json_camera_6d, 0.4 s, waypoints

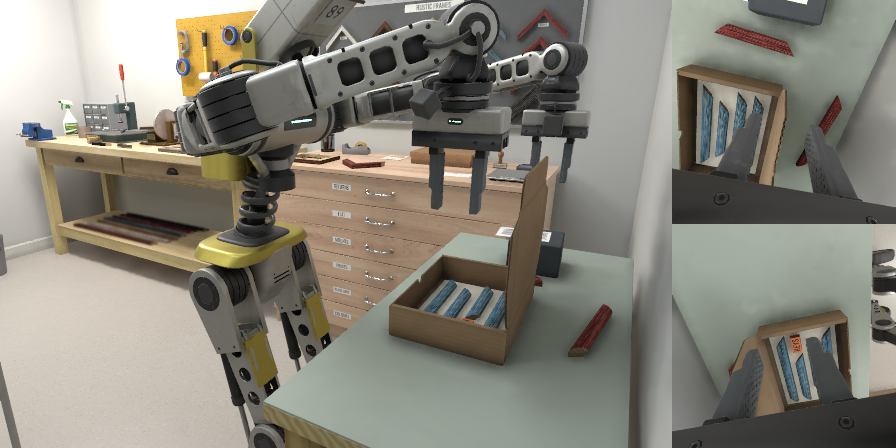R 158 -30 620, 2 94 33, -87 -14 47, 40. L 408 -94 902, -1 97 26, 86 14 -49, 40. Base. Camera 417, -1 -96 -29
{"right": {"position": [0.158, -0.030, 0.620], "rotation": [-0.493, 0.297, -0.818, -0.870, -0.142, 0.473], "gripper": 0.040}, "left": {"position": [0.408, -0.094, 0.902], "rotation": [0.508, -0.220, 0.833, 0.861, 0.141, -0.488], "gripper": 0.040}, "base": [0.000, 0.000, 0.000]}

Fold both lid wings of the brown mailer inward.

{"right": {"position": [0.233, -0.016, 0.622], "rotation": [-0.505, 0.298, -0.810, -0.863, -0.138, 0.486], "gripper": 0.040}, "left": {"position": [0.408, -0.094, 0.902], "rotation": [0.508, -0.220, 0.833, 0.861, 0.139, -0.489], "gripper": 0.040}, "base": [0.000, 0.000, 0.000]}
